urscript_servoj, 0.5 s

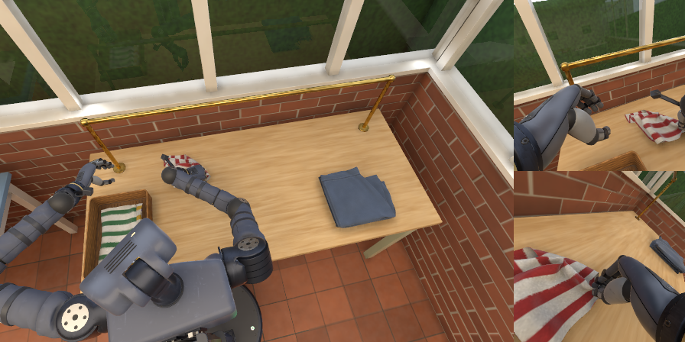R joints 46 8 -54 74 2 -112 113, 594 -134 52, 10 -1 -99, 27 -96 4, 0, tips 14 39 125, 21 51 126, 4 50 126, -13 47 122, -27 49 109. L joints 95 65 -106 112 44 -20 79, 593 180 272, 27 -53 -80, -92 10 -37, 40, tips 15 -19 124, 21 -74 125, 4 -75 125, -12 -75 121, -28 -78 110. Torso joints 732. Base. Camera -104 -151 1273, 46 -19 -87, -32 -95 3
servoj([0.7996, 0.1411, -0.9414, 1.2963, 0.0264, -1.9577, 1.9723]) # right
rq_move(255) # right
set_thumb([0.014, 0.039, 0.125]) # right
set_index([0.021, 0.051, 0.126]) # right
set_middle([0.004, 0.050, 0.126]) # right
set_ring([-0.013, 0.047, 0.122]) # right
set_little([-0.027, 0.049, 0.109]) # right
servoj([1.6635, 1.1341, -1.8414, 1.9586, 0.7753, -0.3490, 1.3809]) # left
rq_move(149) # left
set_thumb([0.015, -0.019, 0.124]) # left
set_index([0.021, -0.074, 0.125]) # left
set_middle([0.004, -0.075, 0.125]) # left
set_ring([-0.012, -0.075, 0.121]) # left
set_little([-0.028, -0.078, 0.110]) # left
set_torso([0.732])
set_base([0.000, 0.000, 0.0000])

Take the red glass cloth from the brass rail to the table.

servoj([0.8286, 0.2105, -0.9928, 1.4547, 0.0426, -1.9903, 1.8827]) # right
set_thumb([0.018, 0.063, 0.116]) # right
set_index([0.020, 0.037, 0.120]) # right
set_middle([0.005, 0.042, 0.122]) # right
servoj([1.6705, 1.1339, -1.8439, 1.9598, 0.7829, -0.3513, 1.3769]) # left
set_thumb([0.015, -0.020, 0.124]) # left
set_ring([-0.013, -0.075, 0.121]) # left
set_little([-0.028, -0.077, 0.110]) # left
set_torso([0.730])
set_base([0.000, 0.000, 0.0002])
